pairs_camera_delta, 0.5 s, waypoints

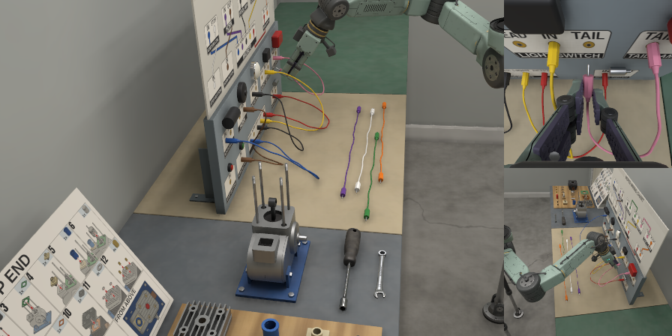R 115 -296 1744, -47 68 56, 23 -52 82, 11. Base. Camera 812, -8 -85 -52

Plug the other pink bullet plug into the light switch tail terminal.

position x=-9 y=+0 z=+2 rotation rx=+0.5 ry=+0.0 rz=+0.2 grip=-11 | base forward=+0 left=+0 turn_left=+0.0
